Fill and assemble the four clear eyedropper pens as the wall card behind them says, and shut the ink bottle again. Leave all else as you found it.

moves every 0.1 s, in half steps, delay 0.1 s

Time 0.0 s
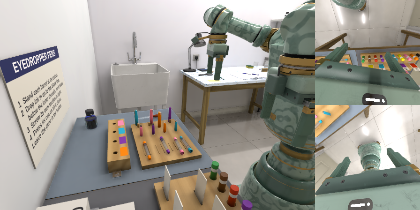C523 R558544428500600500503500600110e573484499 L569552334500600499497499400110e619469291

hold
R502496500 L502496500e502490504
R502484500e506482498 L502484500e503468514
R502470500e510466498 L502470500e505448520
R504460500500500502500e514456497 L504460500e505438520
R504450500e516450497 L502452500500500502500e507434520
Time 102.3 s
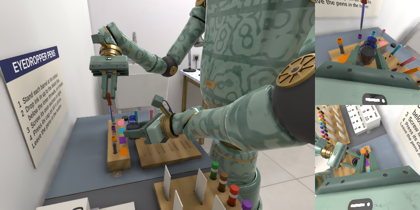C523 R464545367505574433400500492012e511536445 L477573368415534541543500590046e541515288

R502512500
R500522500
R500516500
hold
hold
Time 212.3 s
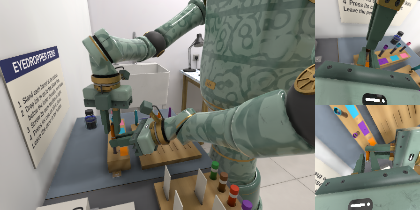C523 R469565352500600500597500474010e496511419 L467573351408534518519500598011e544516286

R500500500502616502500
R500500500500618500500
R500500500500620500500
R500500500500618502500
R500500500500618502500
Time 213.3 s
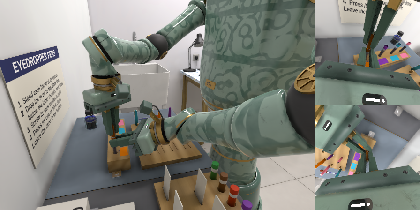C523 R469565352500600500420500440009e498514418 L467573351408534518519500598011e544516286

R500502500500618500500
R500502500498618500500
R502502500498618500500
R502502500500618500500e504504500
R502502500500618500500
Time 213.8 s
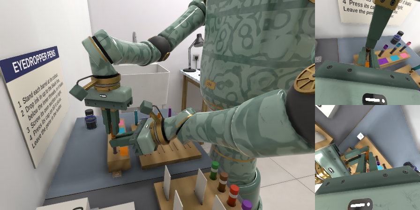C523 R469565352500600500411500545009e500515417 L467573351408534518519500598011e544516286

R502502500500620502500
R502502500500620502500
R502502500498616500500
R502502500498616500500
R502502500500618500500
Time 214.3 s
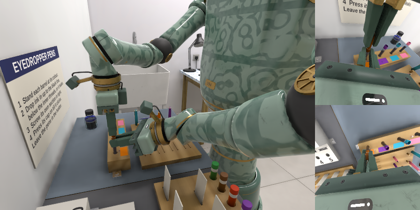C523 R469565352500600500501500600009e502517416 L467573351408534518519500598011e544516286

R502502500500620500500
R502502500500610502500
R502502500500566502500
R502502500500524500500
hold
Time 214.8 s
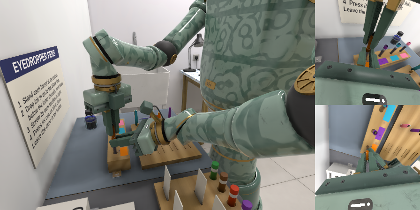C523 R469565352500600500570500571009e505519414 L467573351408534518519500598011e544516286

hold
R502502500500450500510
R502502500500400498508e483490511
R500502500500382498500
R500502500500378498500
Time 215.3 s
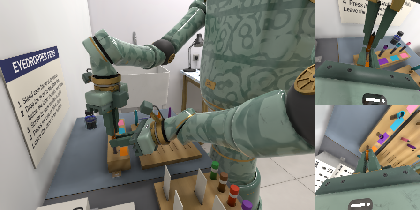C523 R469565352500600500519500598009e503517415 L467573351408534518519500598011e544516286

R502502500500380500500
R502502500500382500500
R500498500500380500500
R500498500500380500500
R500498500500382500500
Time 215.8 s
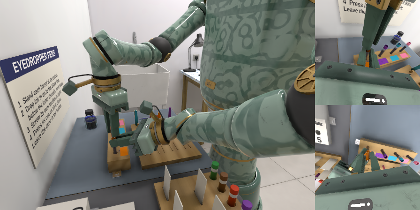C523 R469565352500600500419500559017e500515417 L467573351408534518519500598011e544516286

R500498500500384498500
R500498500502382498500
R500500500500382500500
R502500500500382500500
R502498500500382500500
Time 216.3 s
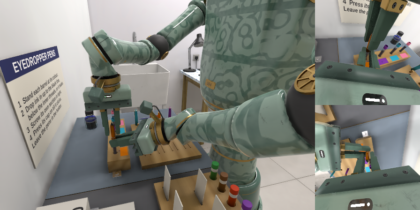C523 R469565352500600500412500453017e498514418 L467573351408534518519500598011e544516286

R500498500500382500500
R500500500500382500500
R500498500500382500500
R500498500500384500500
R500500500500382498500
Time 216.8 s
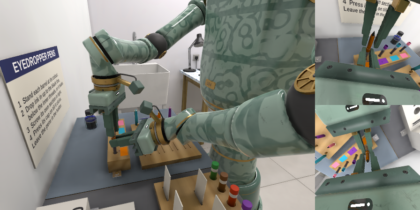C523 R469565352500600500504500400017e497512419 L467573351408534518519500598011e544516286

R500500500502382498500
R500498500500382500500
R502498500500382500500
R502498500500384500500
R500498498500392500500
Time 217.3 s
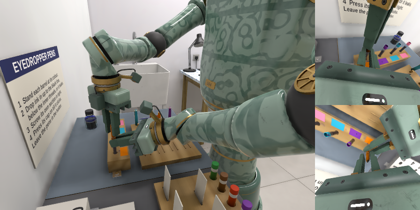C523 R469565352500600500591501459017e496511419 L467573351408534518519500598011e544516286

R500500500500430500500
hold
hold
hold
R500500500500550500483
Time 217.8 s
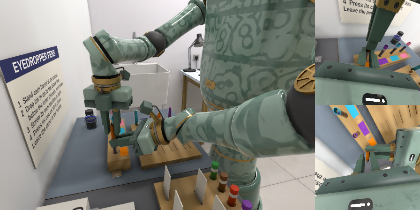C523 R469565352499600500599501489017e496511419 L467573351408534518519500598011e544516286

R500500500500598500500
R500500500500616500500
R500500500500616500500
R500500500500618500500
R500500500500618502500
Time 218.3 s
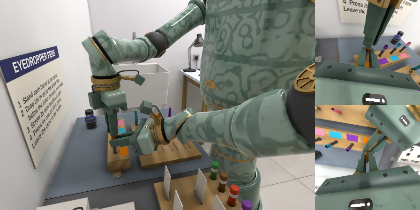C523 R469565352500600501542500409009e497512418 L467573351408534518519500598011e544516286

R500500500500618502500
R500500500500616500500
R500500502500618500500
R500500502500618502500
R500500502500618502500
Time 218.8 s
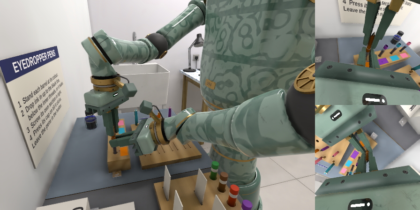C523 R469565352500600501437501423009e498513418 L467573351408534518519500598011e544516286

R500500502500616500500
R500500502500616500500
R500500502500616502500e502504502
R500500502500618502500
R500500502500618500500
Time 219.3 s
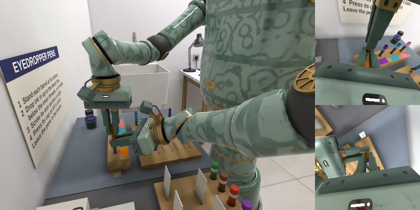C523 R469565352500600500403500523009e499514418 L467573351408534518519500598011e543516286

R502500502500616500500
R502500500500616500500
R502500500500616500500
R502500500500616500500
R502502500500618500500
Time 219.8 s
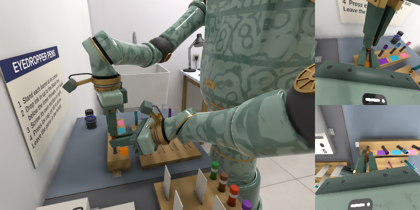C523 R469565352500600499477501597009e502517416 L467573351408534518519500598011e544516286

R502502500500618500500
R502502500500616500500e508506494
R502502500500610500500
R502502500500568500500
R502502500500524500500
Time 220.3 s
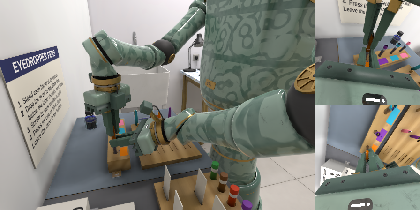C523 R469565352500600500566500575009e504518415 L467573351408534518519500598011e544516286

hold
hold
R502502500500500500513 L500500498500498500513
hold
hold
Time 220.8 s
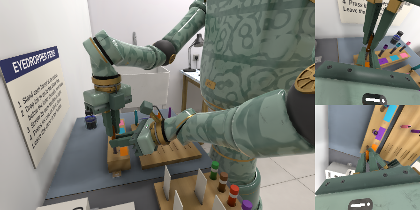C523 R469566352500600500567500574022e504518415 L467573350408534518519500598024e544516286

R500498500
R500494500 L504496502
R500472500 L520488499
R502450500500498500500 L538480498
R502442502500482500500e488486501 L543474514500504500500
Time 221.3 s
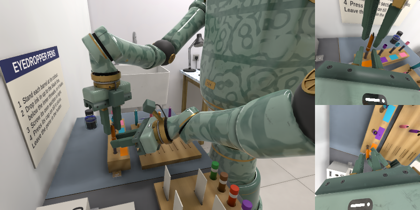C523 R469560352500600499567500574022e504518414 L471571350408534517519500598024e546516284

R504446508500460500500e471480517 L534472540500506500500
R505468526502430500500e462488540 L503482558500508500500
R510490545502406500500e471508553 L473496563500510500500
R513500553500396498500e475510563 L466512544500508500500
R515502553500392498500e475506563 L473522523500506500500
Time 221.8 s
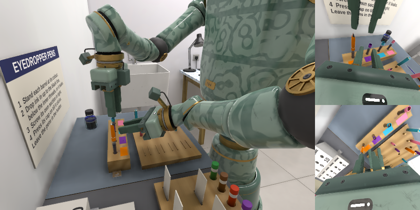C523 R471553360499600499504501600022e496517425 L471568363409534524526500597024e541517289

R518500549502392498500e477502561 L488518507
R520502547502394498500e475496559
R522500547502392498500e481496557
R526500545502392498500e485496551
R530500542502392498500e492500546
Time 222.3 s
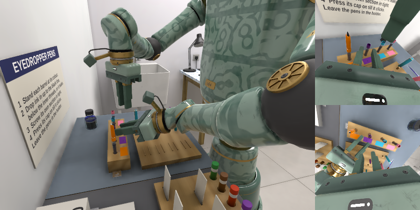C523 R477553373499600500417500556022e491517441 L469571364410534525527500596024e540517290

R532502538502392498500e494500542
R536502534500392498500e494496540
R540500532500394498500e496500536
R543500530502394498500e499500530
R543502526502394500500e501504526
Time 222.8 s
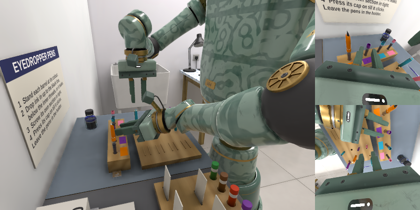C523 R487553382500600500409500458022e490517452 L469571364410534525527500596024e540517290

R539506524500394500500e505506524
R533514522500394498500e509512520
R525522517502394498500e513516515
R521528511502394500500e519524511
R514536507500394500500e534538508
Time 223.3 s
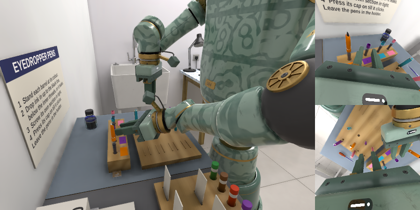C523 R495557387500600500488500401022e493521457 L469571364410534525527500596024e540517290

R508544504500394498500e532536508
R504550504500392498500
R500550502500392500500
R502548500500396500500
R502544500500406500500
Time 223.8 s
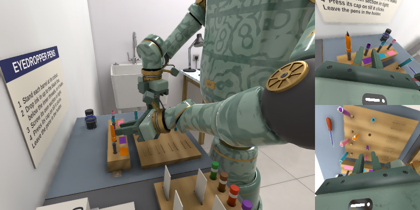C523 R496571388501600501577500436022e503531457 L469571364410534525527500596024e540517290

R502526500498444500500e524520501
R500508500498480500500
hold
hold
hold
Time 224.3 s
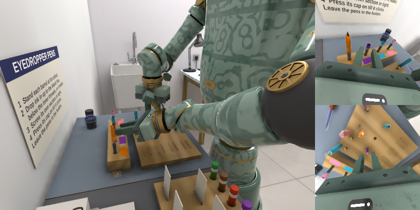C523 R496574388501600500591499458022e506534458 L469571364410534525527500596024e540517290

R500520502 L490504506
R498542502500500502500 L478508509
R498548502 L476508509
R500540500 L480506507
R502522500 L488502503
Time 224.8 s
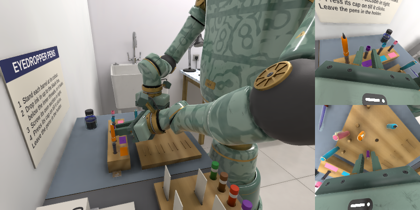C523 R495583388500600500591500458022e511537458 L464573365410534525527500596024e537518294

R502508500
hold
hold
R500498500500500500478 L500500500500500500476
hold
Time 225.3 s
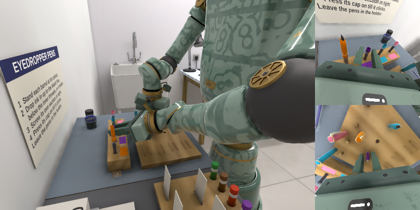C523 R496585388500600500591500458010e511537458 L463573366410534525527500596016e537518294

hold
hold
hold
hold
R500496500
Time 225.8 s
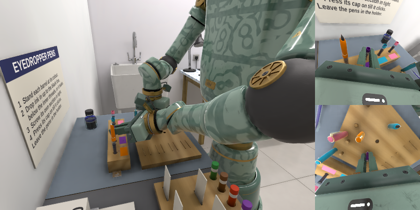C523 R495585388500600500591500458009e511537458 L463573366410534525527500596011e537518294

R500476500
R500452500e486490497
R500440500500498500500
R494438498500494500500
R464446494502488498500
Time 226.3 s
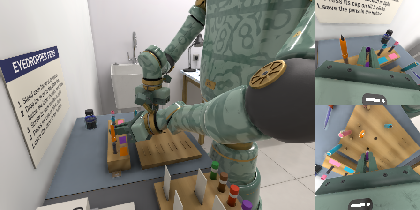C523 R495572388499600500592500460009e506533458 L463573366410534525527500596011e537518294

R432454489502482498500
R417458478500478500500e466470466
R419462470498476500500e474474455
R428462456498476500500e475470441
R435462441500478502500
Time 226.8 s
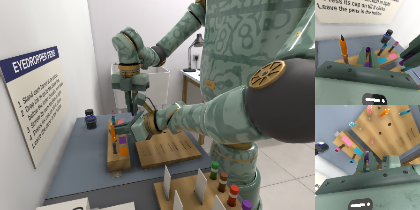C523 R475561380501600500598499479009e496524447 L463573366410534525527500596011e537518294

R449466433500480502500
R461472436500480502500
R476492457498486502500
R487512477498494502500
R494526492
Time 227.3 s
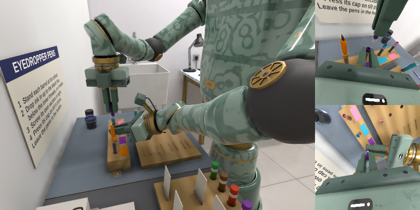C523 R465557367501600500600499493009e494517431 L463573365410534525527500596011e537518294

R500528498
R500518500
hold
hold
hold
